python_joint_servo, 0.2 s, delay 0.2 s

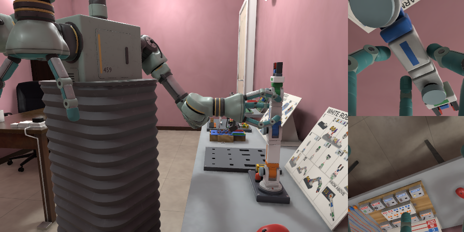R joints 101 80 -85 129 -123 126 125, 329 -381 349, 0 0 -100, 49 87 0, 142, tips 0 -82 147, 71 41 147, -71 41 147. L joints 35 16 -56 107 -15 -109 14, 608 158 299, 90 43 0, -43 90 0, 52, tips 0 39 147, 27 -16 146, -27 -16 146. Torso joints 422. Base. Camera 763 -602 413, -56 81 -18, 82 57 -2
right.servo_j([1.759, 1.396, -1.476, 2.259, -2.142, 2.202, 2.190])
right.gripper.move(0.142)
right.move_thumb(0.000, -0.082, 0.147)
right.move_index(0.071, 0.041, 0.147)
right.move_middle(-0.071, 0.041, 0.147)
left.servo_j([0.606, 0.275, -0.972, 1.869, -0.264, -1.899, 0.240])
left.gripper.move(0.052)
left.move_thumb(0.000, 0.039, 0.147)
left.move_index(0.027, -0.016, 0.146)
left.move_middle(-0.027, -0.016, 0.146)
torso.move(0.422)
base.move(0.000, 0.000, 0.000)

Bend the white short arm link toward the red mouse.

right.servo_j([1.759, 1.396, -1.476, 2.260, -2.142, 2.202, 2.191])
left.gripper.move(0.043)
left.move_thumb(0.000, 0.038, 0.147)
left.move_index(0.021, -0.012, 0.146)
left.move_middle(-0.021, -0.013, 0.146)
